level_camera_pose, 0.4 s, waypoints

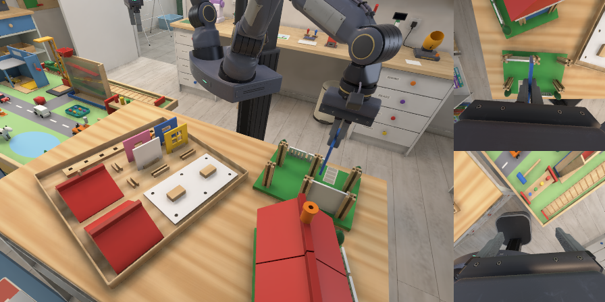R -399 295 1213, 0 100 0, -49 0 87, 110. L 278 353 468, -2 100 -3, -85 0 53, 5. Base. Camera 1345, 3 65 76, 100 -4 0
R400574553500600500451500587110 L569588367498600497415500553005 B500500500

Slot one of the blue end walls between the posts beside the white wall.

L590588363498600496413500550000
